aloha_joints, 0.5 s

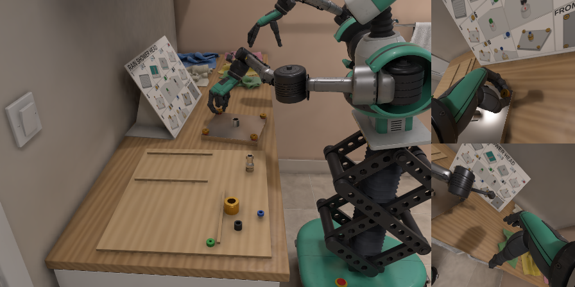R joints 75 99 -35 131 -88 81 -143, 400 -328 239, 0 0 -100, 100 0 0, 96, tips 15 -12 123, 21 106 124, 4 106 125, -13 107 122, -28 104 102. L joints 92 -12 -87 59 45 -96 99, 572 -127 37, 0 -1 -100, -87 -50 0, 16, tips 15 -32 124, 23 -63 125, 6 -64 124, -10 -40 61, -21 -40 55. Torso joints 210. Base. Camera 446 1185 625, 10 -87 -49, -100 -10 -3
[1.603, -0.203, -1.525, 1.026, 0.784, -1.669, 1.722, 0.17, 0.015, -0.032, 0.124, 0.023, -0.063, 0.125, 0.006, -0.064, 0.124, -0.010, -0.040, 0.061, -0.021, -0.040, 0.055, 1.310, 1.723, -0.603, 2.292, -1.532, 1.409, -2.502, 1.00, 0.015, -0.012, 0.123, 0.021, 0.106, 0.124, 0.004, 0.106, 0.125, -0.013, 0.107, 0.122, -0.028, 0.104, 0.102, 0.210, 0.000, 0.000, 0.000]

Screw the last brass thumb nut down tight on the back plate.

[1.598, 0.069, -1.526, 1.350, 0.842, -1.303, 1.196, 0.02, 0.017, -0.044, 0.120, 0.023, -0.057, 0.123, 0.006, -0.058, 0.123, -0.010, -0.042, 0.057, -0.021, -0.041, 0.052, 1.310, 1.727, -0.605, 2.292, -1.530, 1.405, -2.504, 1.00, 0.015, -0.012, 0.123, 0.021, 0.106, 0.124, 0.004, 0.106, 0.125, -0.013, 0.107, 0.122, -0.028, 0.104, 0.102, 0.210, 0.000, 0.000, 0.000]
